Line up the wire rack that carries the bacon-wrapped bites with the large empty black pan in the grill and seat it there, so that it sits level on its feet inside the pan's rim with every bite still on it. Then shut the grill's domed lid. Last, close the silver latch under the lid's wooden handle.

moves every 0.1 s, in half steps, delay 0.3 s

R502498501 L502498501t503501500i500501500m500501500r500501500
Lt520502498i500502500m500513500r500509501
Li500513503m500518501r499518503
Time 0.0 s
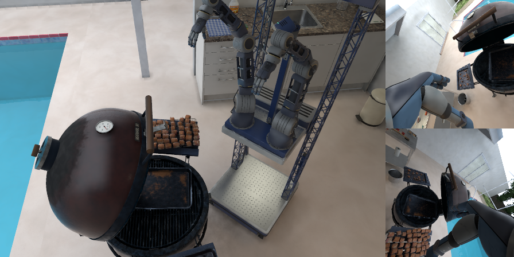C548 R505725610500600500438500421081t513490603i518589604m503590605r489590602e570741632 L572725518500600500562500579081t513510603i518411604m503411605r489410602e639735569

Lt518501498i501518503m499514502r498518502
Lt514500497i501518502m499517498r498518500
Lt514500496i500518500m500517497r499518499
Lt516499495i499515499m500517496r501517497
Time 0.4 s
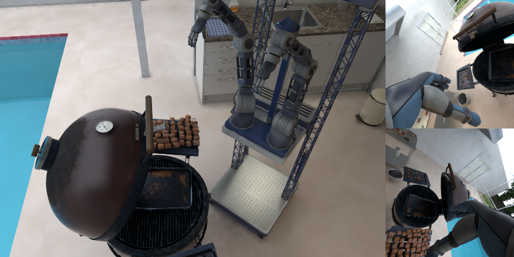C548 R505725610500600500438500421081t513490603i518589604m503590605r489590602e570741632 L572725518500600500562500579076t531512602i518422607m503426606r488425604e639735569

Lt514499495i499513498m501513498r502517496
Lt514499495m501512498r502516494
Lt514498493m501512497r502515493
Lt515498492m500512496r502514492
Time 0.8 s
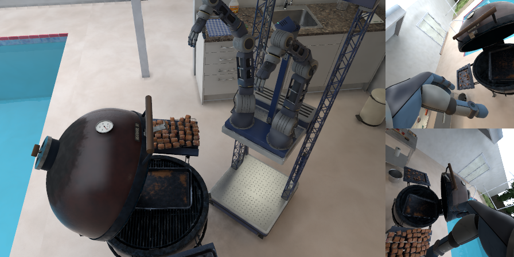C548 R505725610500600500438500421081t513490603i518589604m503590605r489590602e570741632 L572725518500600500562500579056t549511597i518442606m503444603r488445602e639735569

Lt514497492m500511496r502513491
Lt511497493r501510491
Lt512496491r501507493
Lt513496489
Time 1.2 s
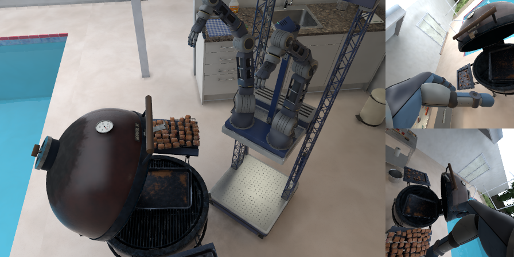C548 R505725610500600500438500421081t513490603i518589604m503590605r489590602e570741632 L572725518500600500562500579045t566509588i518445605m503458599r491463593e639735569

L504500502t512496489
L505498503t511495488
Lt511494486
Lt510494486
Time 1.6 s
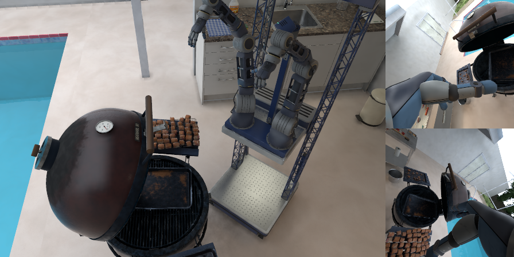C548 R505725610500600500438500421081t513490603i518589604m503590605r489590602e570741632 L572725518500600500562500579038t581505577i518445605m504462598r492470586e639735569

Lt508495488
Lt507494488
Rt513499499i501510495m500506499r500494500 Lt507494487
Rt520498498i502508496r500486502 Lt506494488
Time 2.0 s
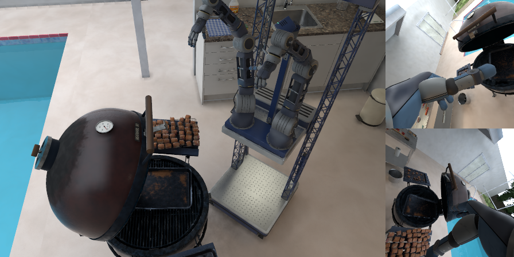C548 R505725610500600500438500421081t513490603i518589604m503590605r489590602e570741632 L573725518500600500562500579031t593498561i518445605m504462598r492470586e639735569

Rr499482502
Rt513499498i502507496r497483501
Rt512500498r498484501
Rt512500497i501507496r499486500
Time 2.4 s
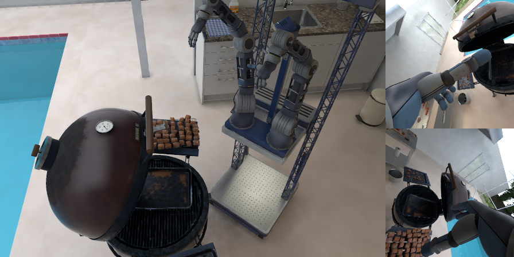C548 R505725610500600500438500421081t529488602i519594602m503595604r489578604e570741632 L573725518500600500562500579024t600491547i518445605m504462598r492470586e639735569

Rt514501496i501507496r501487500
Rt516501495i501507496r502487499
Rt513501495i501507496r502487498
Rt513502494i501507495r501490498
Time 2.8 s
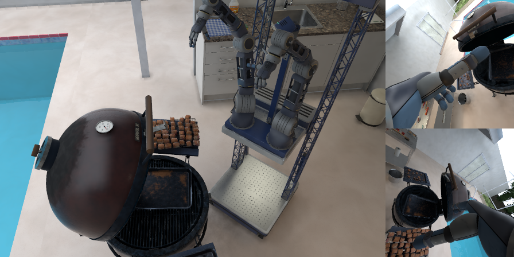C548 R505725610500600500438500421081t541488599i520597601m503595604r487562604e570741632 L573725518500600500562500579024t601490546i518445605m504462598r492470586e639735569

Rt515503492i501507495
Rt514503492i500506495
Rt511502493i500506495
Rt511503492i500506495
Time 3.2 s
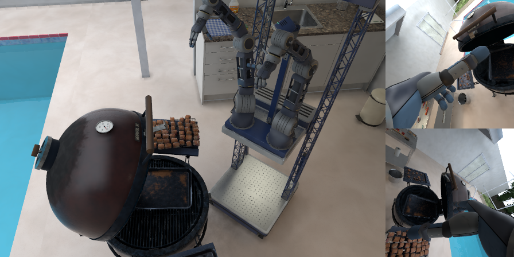C548 R505725610500600500438500421081t560490592i521605596m503595604r489547602e570741632 L573725518500600500562500579024t601490546i518445605m504462598r492470586e639735569

Rt512504491i501506495
R505498503t512504490i501506495
Rt511505489i501506494
Rt512506487i501506494
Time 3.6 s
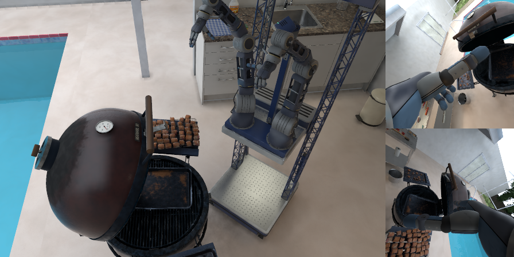C548 R505725610500600500438500421081t576494582i521609593m503595604r489546602e570741632 L573725518500600500562500579024t601490546i518445605m504462598r492470586e639735569

Rt511506486i501506494
Rt509505487
Rt509507485i500506494
R501502503t508507484i500505494 L502502501
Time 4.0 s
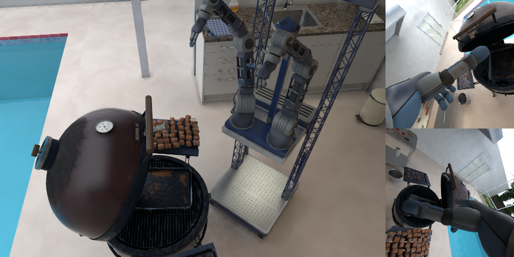C548 R506725610500600500438500421081t590500567i522614589m503595604r489546602e570741632 L573725518500600500562500579024t601490546i518445605m504462598r492470586e639735569

R501512503t506506486i500505494e500514500 L502512501e500514500
R504526502t503504492e498530499 L503526504e500530500
R504540502e500542500 L503540504e500542500
R502548501e507544504 L502548501e505544504
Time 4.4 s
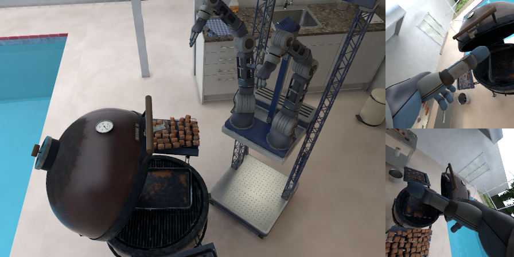C548 R505726610500600500438500421081t600508549i522619583m503595604r489546602e570742632 L573726518500600500562500579024t601490546i518445605m504462598r492470586e639736569

R502550501e511544505 L502550501e505544507
R504544502e505542503 L504544502e503542504
R504540502e500542500 L504540502e500542500
R502542501e502542501 L502542501e500542500
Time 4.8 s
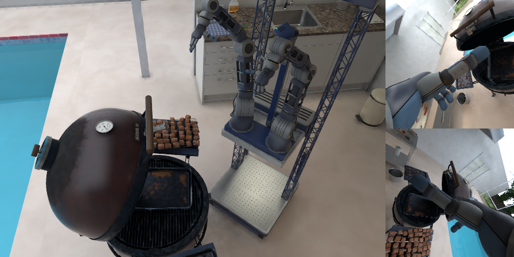C548 R505736610500600500438500421081t601510546i522621581m503595604r489546602e571751633 L573736519500600500562500579024t601490546i518445605m504462598r492470586e640745570

R502542501e502542501 L502542501e500542500
R502540501e500542500 L502540501e500542500
R502540501e500542500 L502540501e500542500
R502540501e500542500 L502540501e500542500
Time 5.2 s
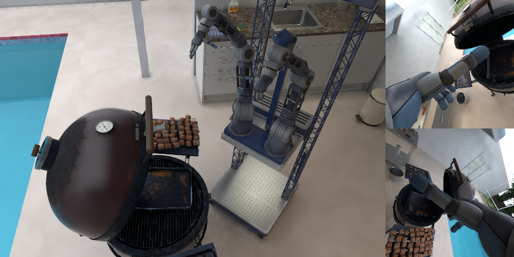C548 R506746610500600500438500421081t601510546i522621581m503595604r489546602e572760633 L573746519500600500562500579024t601490546i518445605m504462598r492470586e640754570

R502538501e498542499 L502538501e501542498
R502536501e496540498 L502536501e499540497
R502532501e495538496 L502534501e497540496
R504524502e488536492 L501524503e493536492
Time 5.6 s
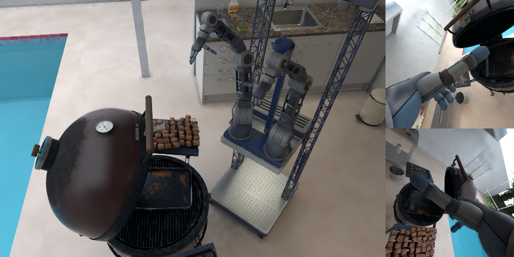C548 R505755610500600500438500421081t601510546i522621581m503595604r489546602e572769633 L573755519500600500562500579024t601490546i518445605m504462598r492470586e640763570

Re490520493
L504500502
R502498501
hold
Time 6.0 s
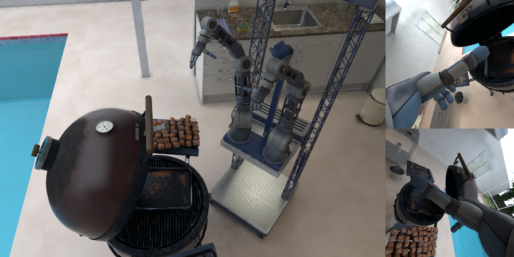C548 R506760610500600500438500421081t601510546i522621581m503595604r489546602e570776632 L572760519500600500562500579024t601490546i518445605m504462598r492470586e639770569

hold
R516500486506504496500 L497504501504506497500
R529504468512508493500 L492510503510514494500
R530512448518514486500 L488518505517520488500
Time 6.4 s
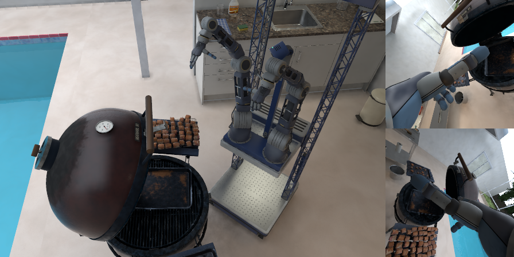C548 R506760610500600500438500421081t601510546i522621581m503595604r489546602e570776631 L573760519500600500562500579024t601490546i518445605m504462598r492470586e639770569

R521520439520516481500 L486526511520522483500
R505530436519516478500 L480536517522524482500
R489540441517518475500 L475544523522524482500
R471552450511518472500 L468556529523524480500
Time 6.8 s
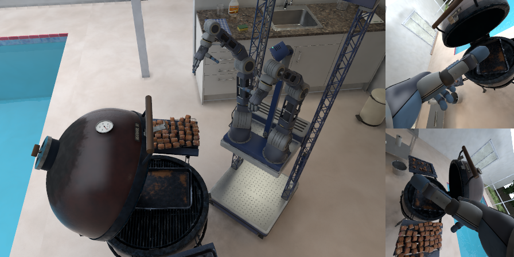C548 R511762600510599512432515428081t601510546i522621581m503595604r489546602e575773623 L570764520509599510571486569024t601490546i518445605m504462598r492470586e636769564

R459558460509518473500 L464564533523522480500
R459554475505516476500e475490405 L465560534519516485500
R462546486503512481500e472494371 L469554532513512486500
R461542492501512485500e458506372 L472552531512512488500
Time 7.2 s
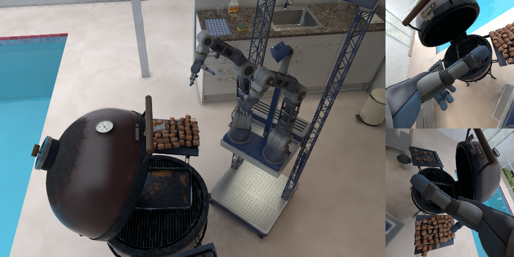C548 R506773589531593519429536440081t601510546i522621581m503595604r489546602e571770610 L564775526526594524578465552024t601490546i518445605m504462598r492470586e631769559

R454550498500514482500e436516399 L466562532512510488500
R440564509496516476500 L458574540513510486500
R436572513494516477500 L452580543513508486500
R436576522491518478500e415530483 L451584545512506488500
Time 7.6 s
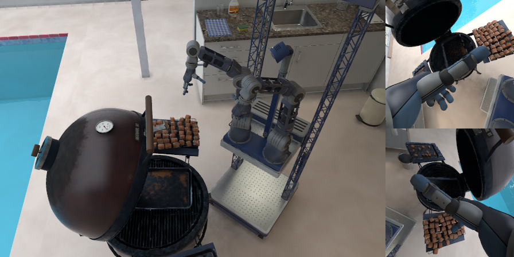C548 R497784586546587516429547447081t601510546i522621581m503595604r489546602e562771585 L557788533538588530578452541024t601490546i518445605m504462598r492470586e628769557

R439576528490518480500e421528506 L451584545512504490500
R441576534489518481500e429526523 L451584545512504490500
R444576537486518482500e431526531 L450584542511502492500
R446576543486518484500e432530534 L448584542507498495500
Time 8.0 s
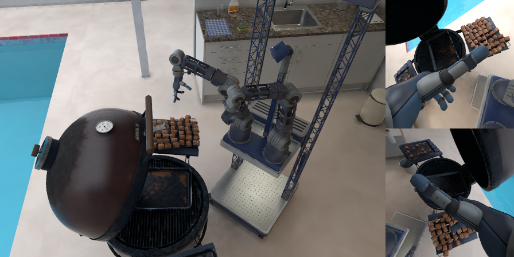C548 R484800590562578504432557453081t601510546i522621581m503595604r489546602e543777580 L546806542547580536575442532024t601490546i518445605m504462598r492470586e622769553

R449576544485518486500e438532541 L448584542506496496500
R453576546484518488500e441534547 L448584542506496496500
R456576550482518491500e446536551 L448584542505494498500
R457578552481520493500e448538552 L448584539503492499500
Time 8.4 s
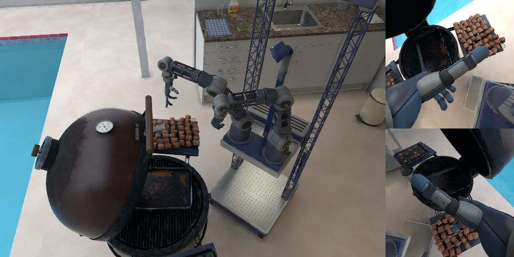C548 R471816597571569487434560456081t601510546i522621581m503595604r489546602e528784587 L535824551552575541571436528024t601490546i518445605m504462598r492470586e611771547

R458576553481520493500e451540559 L448584537503490499500
R460576554481520493500e453544559 L448584537504490502500
R464576556480520495500e456550559 L447582536502488505500
R467578558479522497500e465550563 L447582536501484507500
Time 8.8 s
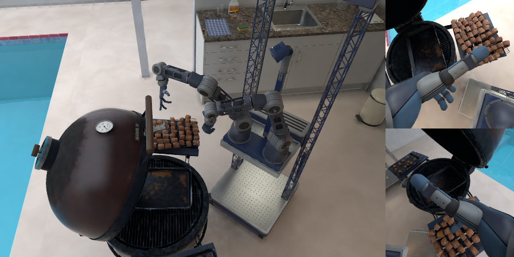C548 R461833607573561468432559457081t601510546i522621581m503595604r489546602e516792599 L523843560551572546568433530024t601490546i518445605m504462598r492470586e598776543

R467578558480522499500e470552566 L448582534501482507500
R469576558479522501500e472556562 L448582533500480509500
R471576559480524504500 L448584533498478513500
R473576560480526504500 L448584533496476513500
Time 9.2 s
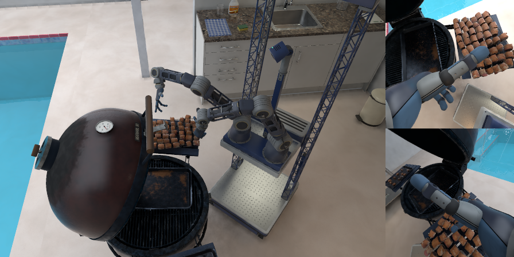C548 R453850619568552448427555459081t601510546i522621581m503595604r489546602e508803613 L510861568543574552567435536024t601490546i518445605m504462598r492470586e585782542

R474578558480526504500 L449580531494472517500
R474578558482526505500 L450578529495470520500
R475576559481528506500 L458572526494468522500
R477576560483530507500 L464566524492468521500
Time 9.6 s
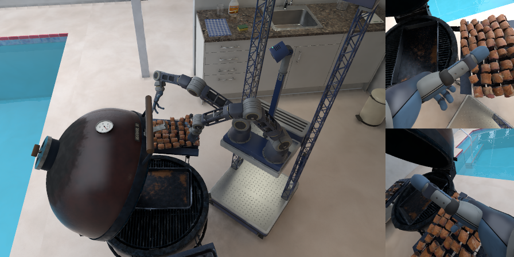C548 R447865630558545432420549465081t601510546i522621581m503595604r489546602e504813623 L500878574529577556565441547024t601490546i518445605m504462598r492470586e577787544

R477574560483530507500 L469558523492468521500
R478574558484530510500 L475552519492470521500
R478574558486532511500 L480544517491470522500
R481572557487532509500 L483540516491468522500
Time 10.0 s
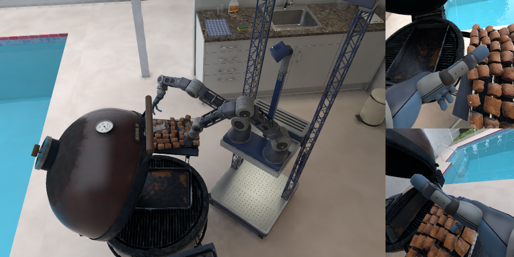C548 R439884643537535414411540478081t601510546i522621581m503595604r489546602e502832639 L488895580500583556559455567024t601490546i518445605m504462598r492470586e568794559

R484560550488528507500 L488534514491468522500
R490546539493522505500 L491530513489470522500
R495526524496514505500 L495522511491474518500
L498514508493480514500
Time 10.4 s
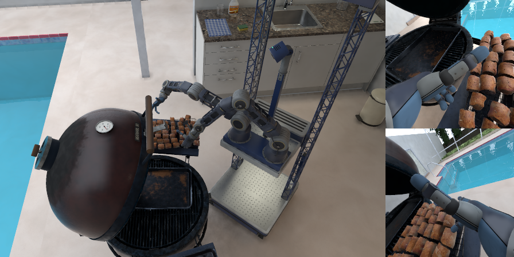C548 R434899655515527405406533495081t601510546i522621581m503595604r489546602e505848649 L483905583475584548548468582024t601490546i518445605m504462598r492470586e567800581

R502498501 L500508504496486509500
L503502504497494505500
hold
L503500499500500500500
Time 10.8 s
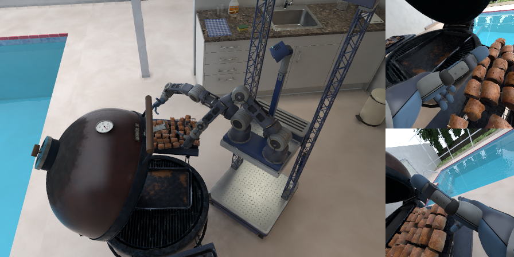C548 R432903658508526404405531500081t601510546i522621581m503595604r489546602e506851651 L481909585460583539538477590024t601490546i518445605m504462598r492470586e570808599

hold
L503498499
hold
hold
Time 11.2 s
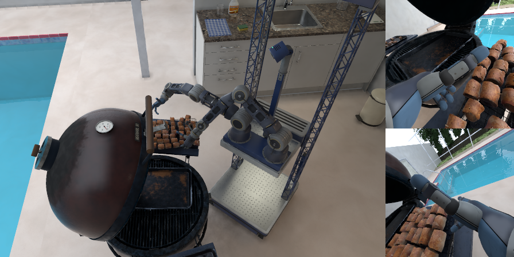C548 R432903658508526404405531500081t601510546i522621581m503595604r489546602e506851651 L481909585459583538538477590024t601490546i518445605m504462598r492470586e570809600

R503496499 L504496497
hold
hold
hold
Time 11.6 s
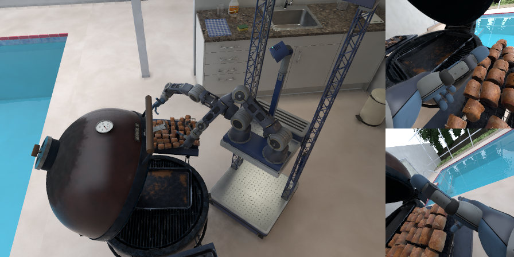C548 R432903658508526404405531500081t601510546i522621581m503595604r489546602e506851651 L481909584459583538538477590024t601490546i518445605m504462598r492470586e570809600

hold
L504500500502500501500
L505504498504502500500
L505508498506502496500
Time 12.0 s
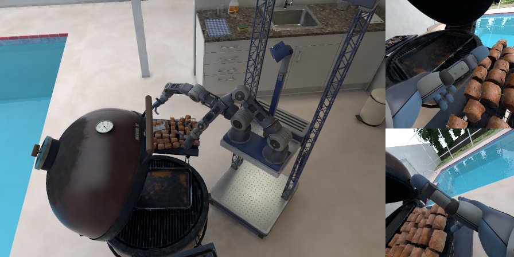C548 R432903658508526404405531500081t601510546i522621581m503595604r489546602e505851651 L481909584459583538538477590024t601490546i518445605m504462598r492470586e570809600

R503498499 L504510497508504497500
L504510495510504498500
L505508494512504499500
L504506493513504500500
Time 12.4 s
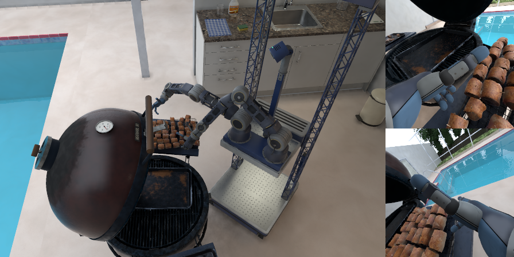C548 R432903658508526404405531500081t601510546i522621581m503595604r489546602e505851651 L482911584461582542539473588024t601490546i518445605m504462598r492470586e568808596

L502502487513502502500
L501496485512502503500e486486442
L500492482509502504500e485486435
L498488477508500506500e487484427
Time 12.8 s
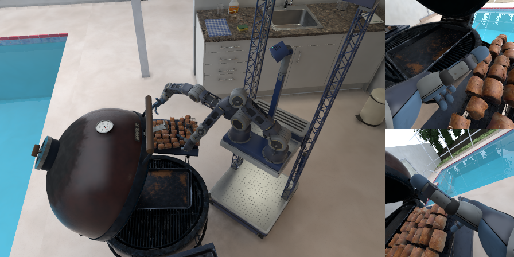C548 R432903658508526404405531500081t601510546i522621581m503595604r489546602e505851651 L482912582462577550540465584024t601490546i518445605m504462598r492470586e564806586

L501484471506498505500e491482427
L503482470503498504500e497484434
L502482472501498503500e500486440
L504482473499496502500e502486445
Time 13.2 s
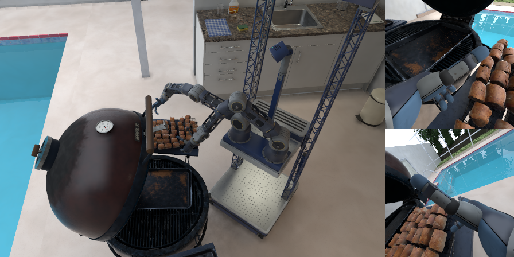C548 R432903658508526404405531500081t601510546i522621581m503595604r489546602e505851651 L481910578459573555541461582024t601490546i518445605m504462598r492470586e562802573

L506482474498496499500e504488451
L508482475e506488456
L510486480498498499500e506490465
L510488485498498499500e507492472
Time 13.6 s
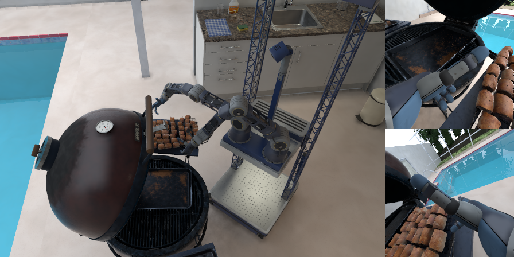C548 R432903658508526404405531500081t601510546i522621581m503595604r489546602e505851651 L482907572457573553539462584024t601490546i518445605m504462598r492470586e563799561

L508490488499500497500e505496480
L506492492e504496487
Le501498494
hold
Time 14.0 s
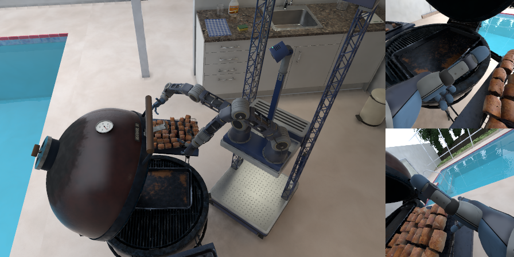C548 R432903658508526404405531500081t601510546i522621581m503595604r489546602e505851651 L483905568457574552538462584024t601490546i518445605m504462598r492470586e564798555

hold
hold
Ri500502497 L503500504
R502500501 L501506521494500499500
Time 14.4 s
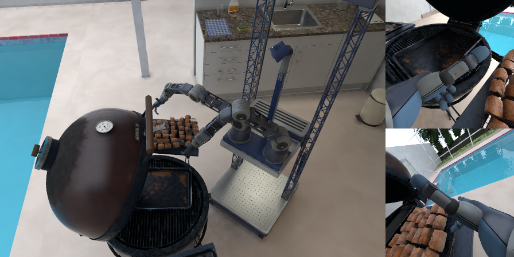C548 R432903658508526404405531500081t601510546i522621581m503595604r489546602e505851651 L483904568458574552538462584024t601490546i518445605m504462598r492470586e564797554

R502502501 L498514541487500498500
R504506502i501502497 L497520556485500499500
R504508502 L497524561482498500500
R502510501 L499522557483500498500
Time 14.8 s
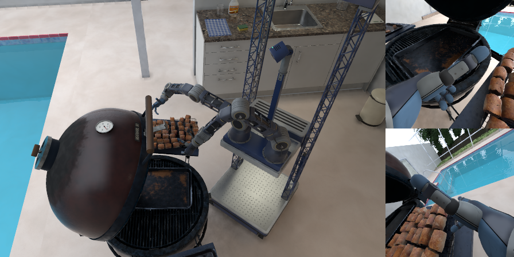C548 R432903658508526404405531500081t601510546i522621581m503595604r489546602e505852651 L483906572458577549538466586024t601490546i518445605m504462598r492470586e563799559

R500516500500498500500 L500524549486500497500
R503532499 L499536529
R504548497 L500550513497500501500
R504544493 L501546507
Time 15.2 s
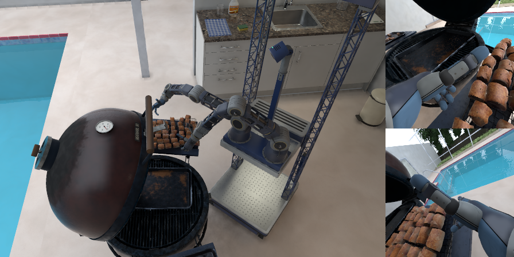C548 R432906658509526404405531500081t601510546i523621581m503595604r489546602e506855652 L482912583459582539537476590024t601490546i518445605m504462598r492470586e560805569

R503532488 L502532510
R504518482e488498483 L501518516
R505510476i500502497e486480480 L501510525
R504500473 L501502530
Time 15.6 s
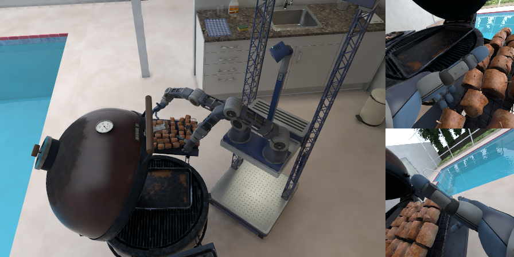C548 R432915656509526404405531499081t601510546i523621581m503595604r489546602e506862652 L481921586459583538537477590024t601490546i518445605m504462598r492470586e555812572

R504498473 L500498527
R504496478 L500496522r500500498
R505498485 L501496516r500501497
R504494493 L502494510r500501497
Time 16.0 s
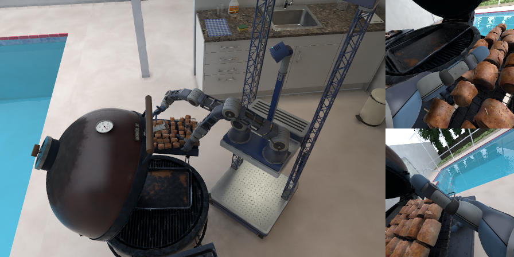C548 R433917651509526404405531499081t601510546i523621580m503595604r489546602e503857648 L481923591459583538537477590024t601490546i518445605m504462598r492469587e555814575

R503492499 L502490505i500501500r500503496
R503488499 L503486504i501503500r500504496
R503486499 L502482505i501505500r500505495
R504482497m502499501r501499500 L502478505i501507499r501505496
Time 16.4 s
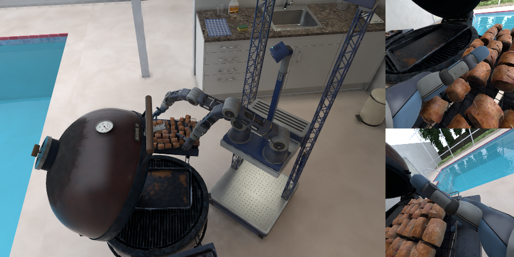C548 R433917649509526404405531499081t601510546i523621580m503596604r489546602e502855647 L481923593459583538537477590024t601490546i517444605m504462598r491468586e555814576

R504478497m505497501r502498499 L500474504i500509499
R502472496m506494502r502494498 L499468502i500509498r501504496
R502470496m506491503r502492497 L501464503
R502466496m506490503r502492497 L501460503i500507498r500503496
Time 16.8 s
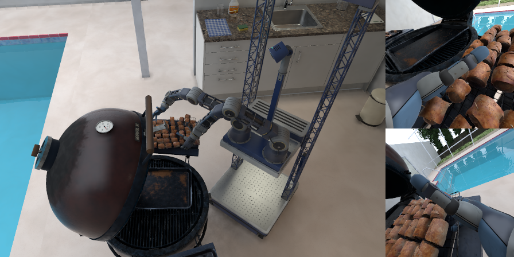C548 R433915649509526404405532500081t601510546i523622580m501599603r489549603e502852647 L481921594459583538537477590024t601490546i518444606m504462598r492469587e556813576

R504464497r501491496 L499460502
R504466497m505493502 L499462502r500502497
R501470498r499495497 L499468502
Rr499499499 L499474502
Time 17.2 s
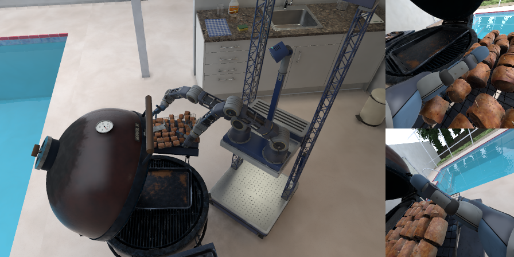C548 R433910649509526404405533500081t601510546i523622580m502596604r491544602e502848646 L481916594459583538537476590024t601490546i517445606m504462598r492470586e557810574

R502486496r498503501 Lr501502497
Rr498506502 Li500504499r501503497
Rm504495502r499509503 L499486502
Rr501508503
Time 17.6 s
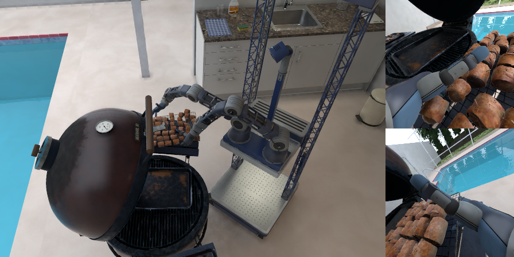C548 R433907649509526404405533500081t601510546i523622580m501597604r489543601e502846646 L481914594459583538537476590024t601490546i517445606m504462598r492470586e558808574

hold
Ri500500499r503499501 Lm501501499
R501488498r503493498 L500484500
R501486498r502492498 L500482500m500502498
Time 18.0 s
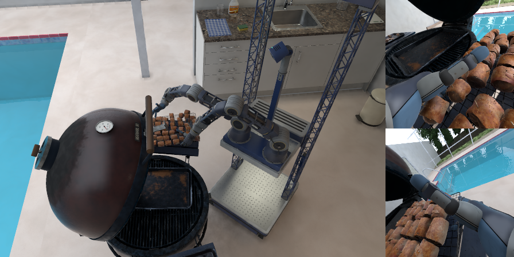C548 R433907648509526404406533500081t601510546i523622580m499598604r489552604e502846646 L481914594459583538537476590025t601490546i517444606m504462598r492470587e558808574

Rr501493498 L499482502
Rr500496499 Lm500503497
Rr500499500 Li501505499m500503498
Rr500501500 Lm500502500r500502498
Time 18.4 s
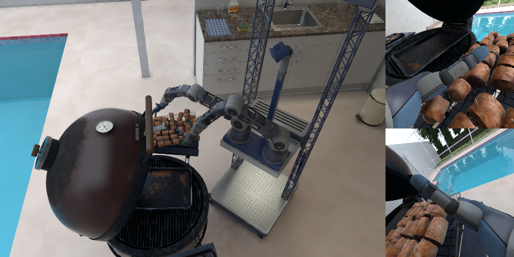C548 R433907648509526404406533500081t601510546i523620582m500598604r491548604e502845646 L481913594460583539537476590024t601490546i517444606m504463597r492471586e558808574

Lm500500502
Rm505493502
Lm499500501r501501498
R503488499m505492502 Li500506499m499500499
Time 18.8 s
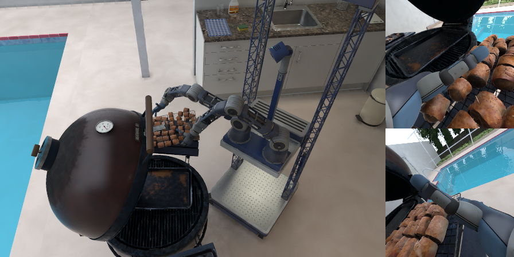C548 R433907649509526404406533500081t601510546i523620582m500598604r491549604e502845646 L481913594459583539537476590024t601490546i518444606m505463598r492471586e558808573

Rm506493502 Lm500500498
Lm500500497
Li501508498m501500499
R501494498r501500500 L502490501
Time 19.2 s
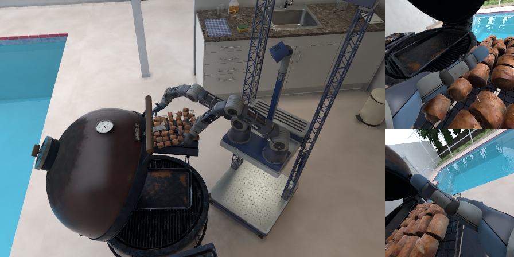C548 R433907648509526404406533500081t601510546i523620582m499597604r491549604e502845646 L481913594459583538537476590025t601490546i517442607m503463598r492470587e558808574

R501500498 L502498501m501501500r500502498
R501508498 L500508500m500502501
R501514498r500499500 L500512500
R503518499r500498500 L500514500m500504500r501502497
